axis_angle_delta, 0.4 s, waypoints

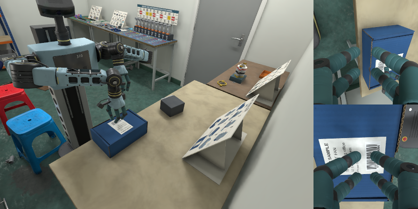R 504 1 923, 0 0 -100, -100 0 0, 12, tips 19 -14 131, 19 14 131, -19 14 131, -19 -14 131. L 388 131 987, 37 -14 -92, 93 0 37, 15, tips 18 16 131, 19 -16 131, -19 -16 131, -19 16 131. Base. Camera 1043 -350 1460, -52 63 -58, 74 67 7

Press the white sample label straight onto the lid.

right position: -1.8 -3.4 4.5; rotation: 0.69 -0.70 0.20 2.3; thumb: 0.0 0.0 0.0; index: 0.0 0.0 0.0; middle: 0.0 -0.1 0.0; ring: 0.0 -0.1 0.1
left position: 0.0 0.0 0.0; gripper: 1.5; thumb: 0.0 0.0 -0.1; index: 0.0 0.0 0.0; middle: 0.0 0.0 0.0
base: 0.0 0.0 0.0
